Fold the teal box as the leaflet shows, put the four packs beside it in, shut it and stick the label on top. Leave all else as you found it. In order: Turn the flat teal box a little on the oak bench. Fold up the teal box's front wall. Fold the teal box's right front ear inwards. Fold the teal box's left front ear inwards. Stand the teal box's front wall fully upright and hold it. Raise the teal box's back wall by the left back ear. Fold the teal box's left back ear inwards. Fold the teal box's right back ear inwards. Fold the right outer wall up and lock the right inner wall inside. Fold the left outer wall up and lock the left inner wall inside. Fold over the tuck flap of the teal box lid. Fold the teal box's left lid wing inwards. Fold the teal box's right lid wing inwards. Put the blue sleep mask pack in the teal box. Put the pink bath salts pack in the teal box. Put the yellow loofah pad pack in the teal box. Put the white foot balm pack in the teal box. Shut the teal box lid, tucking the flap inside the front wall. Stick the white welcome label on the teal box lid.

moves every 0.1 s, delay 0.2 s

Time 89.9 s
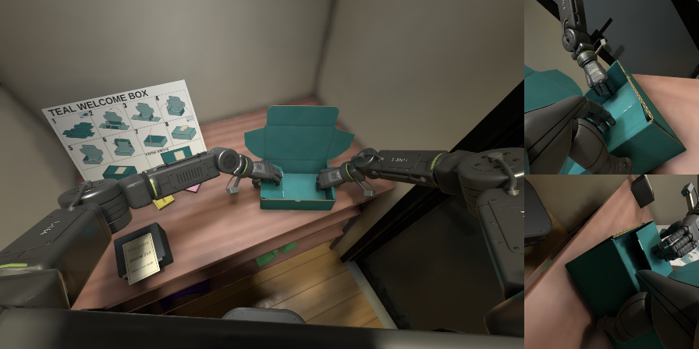C554 R557668355508594532401511492002t514527604i518542604m502541604r490540601l478539591e592573295 L506657351514598512402515491048t513491604i517431606m503432605r489432602l477430592e424595300 E503554

L500520509501504512500t498491499i500501500m500502500r500503500l500502500
L500514508501504508500t498490499i500503500m500503500r500503500l500503500
L500508505502503504500t498489499i500504500m500504500r500503500l500503500
L500506504502502501500t498487498i500504499m500504499r500503500l500503500e502498502
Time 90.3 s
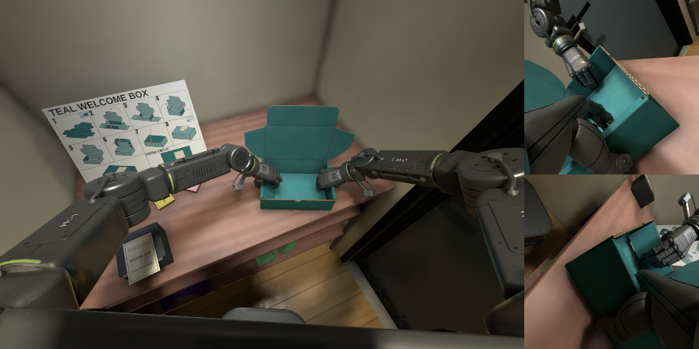C554 R557668355508594532401511492002t514526604i518542604m502541604r490540601l478539591e592573295 L505664355499599513400499498040t515487604i518435605m503434605r489436602l477434592e433594304 E503554

L499504503503501499500t497486498i499504499m500504499e497499500
L498504503503501497500t497485498
L497503502503501495500i499503500l500501500
L497503502503500494500t497485497i500504500
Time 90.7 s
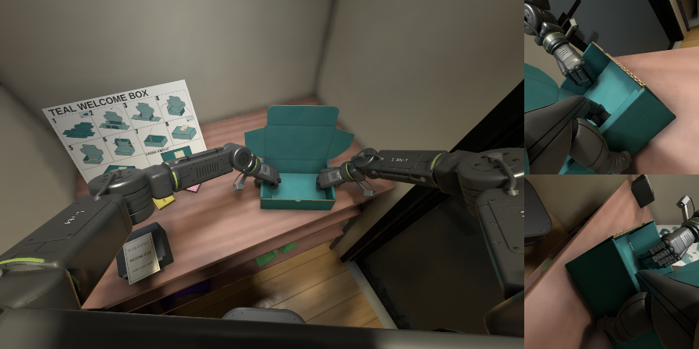C554 R557668355508594533401511492002t514527604i518542604m502541604r490540601l478539591e592573295 L505665355496599516400496501033t516484604i518439604m503438604r489439602l477438592e434593305 E503554

L497503502504500494500t497484496i500508499m500504499r500502500l500502500
L497503502504501494500t497484496i500510498m500506499r500503500l500503500
L497502502503501495500t497484496i499510498r500503500
L498502502503501495500t497484496i499510497m500504499l500502500
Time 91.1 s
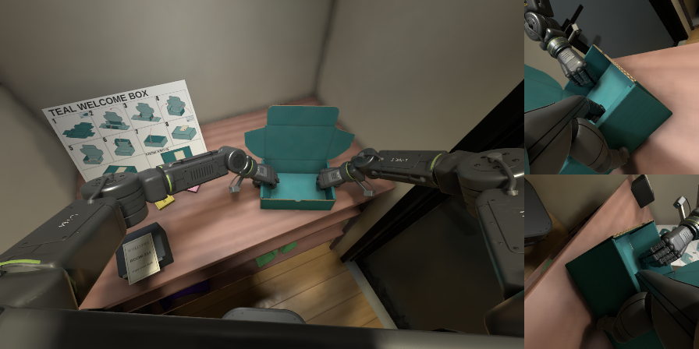C554 R557668355508594532401511492002t514526604i518542604m502541604r490540601l478539591e592573295 L503665355501598519400500501028t515479603i518439605m503439604r489440602l477439592e431594303 E503554

L498502502503501495500t497484496i499512497m500505499r500503499l500502500
L498502502503501495500t498483495i500513496m500506498r501505499
L499502502502501495500t498482494m500507498
L499502502503501494500t498482494i499514496
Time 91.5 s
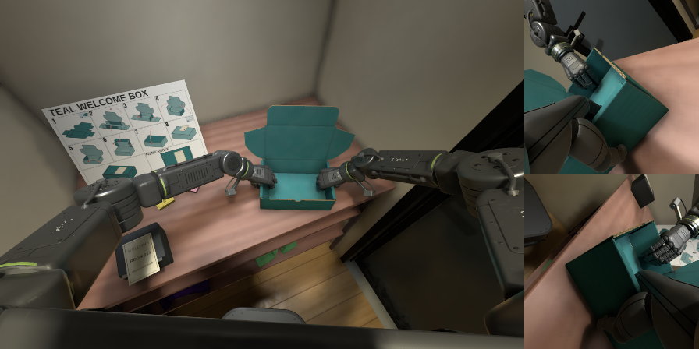C554 R557668355508594532401511492002t514527604i518542604m502541604r490540601l478539591e592573295 L502665355506597522400506503022t515475603i518441605m503441604r489442603l477441592e428596301 E503554

L500501502503502494500t498482494m501507498r500505498
L500501502503503494500t498481493i499515495m501508497r500506498
L501501502503503494500t498480493i500515495
L501501502503503494500t498480493i500514495
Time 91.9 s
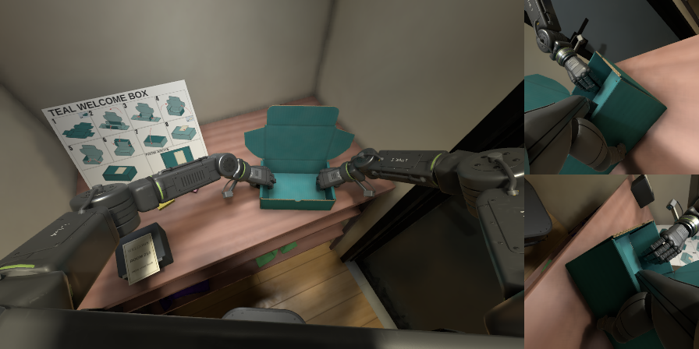C554 R557668355508594532401511492002t514527604i518542604m502541604r490540601l478539591e592573295 L502665355513596526401512505019t514474602i518442605m503442605r489443603l477443592e426598299 E503554

L502501501503503494500t498480493r501504499
L503500501503503494500t498480492m500505498
L504500501502502494500i499511496
L505500501501502494500t498481491r500501500
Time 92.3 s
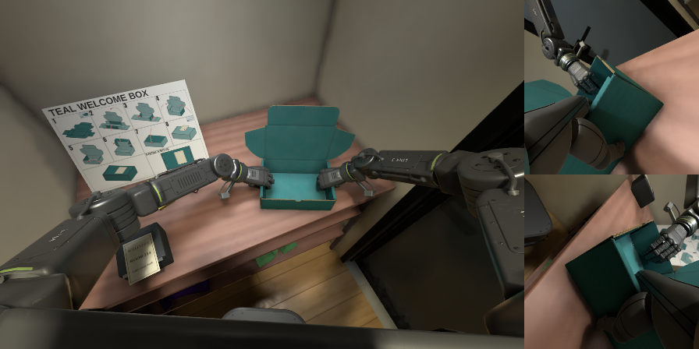C554 R557668355508594532401511492002t514526604i518542604m502541604r490540601l478539591e593573295 L501665355520594528402518510011t515470602i518447604m504446603r490447602l477443592e426600297 E503554

L505500501500501494500t498480491i499510496
L505500501500501495500t499476489i499513495m500506498r500503499l500503500
L506499500500501496500t500476489m500507498l500505500
Lt501474487m500504499r500503499
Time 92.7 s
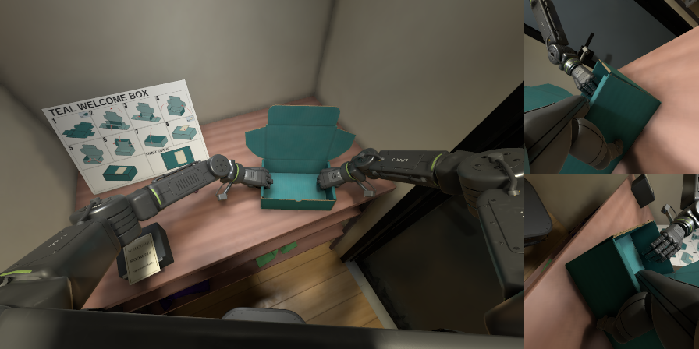C554 R558668355508594532401511492002t514526604i518542604m502540604r490539600l478539591e593573295 L501666355526592529403523512006t514468601i517450603m504449602r490448601l477443592e426602295 E503554

L506500501t501473486i500512495
Lt502471485m500504498
Li500512494r500502500
Lt502470484i500513494m500505498
L506501501502500501500t501474487i500510495m500503498
